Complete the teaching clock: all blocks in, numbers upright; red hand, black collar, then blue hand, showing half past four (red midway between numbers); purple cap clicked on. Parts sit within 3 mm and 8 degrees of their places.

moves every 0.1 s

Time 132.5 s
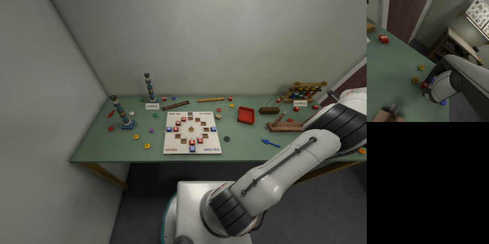C550 R716644352500600500600500495008t521546676i522587678m510562594r486558583l470558575e596560294 E500550

R467468499
R454472499m500501497r500502498l500501498
R448480498
R445488498500499501500m500502498r500502499
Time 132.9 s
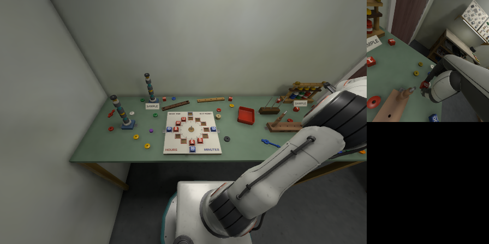C550 R698632352501600500600499495008t521546677i522587678m510562590r486560580l469559573e582546289 E500550

R445493498
R443497499
R442499499
R443500498
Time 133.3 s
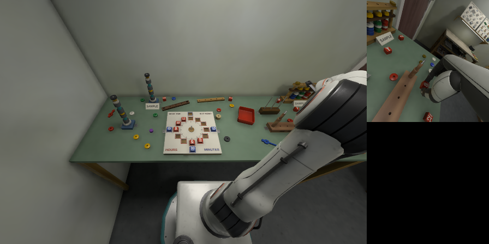C550 R675631351502600501600499496009t521546677i522587678m510564589r486560580l469559572e566536281 E500550

R443500498
R443500498499499502500
R444500499
R443500499
